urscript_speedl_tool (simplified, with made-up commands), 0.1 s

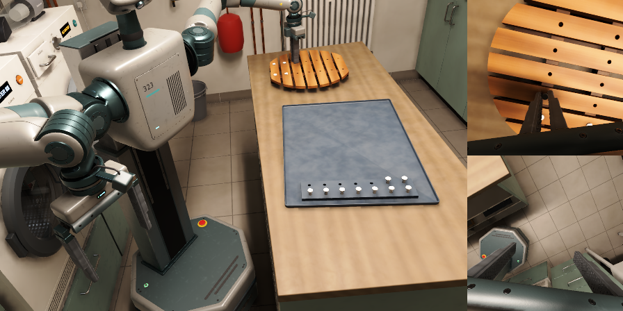R -289 548 463, 0 100 0, -56 0 -83, 128. L 201 742 1669, 0 100 0, 31 0 -95, 13. Base. Camera 791, -7 60 79, 99 12 0

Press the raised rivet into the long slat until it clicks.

right: speedl(in_tool([0.002, -0.003, -0.001, 0.00, 0.00, 0.00]), a=5)
right: rq_move(0)
left: speedl(in_tool([0.000, 0.000, 0.000, 0.00, 0.00, 0.00]), a=5)
left: rq_move(255)
set_base([0.000, 0.000, 0.00])
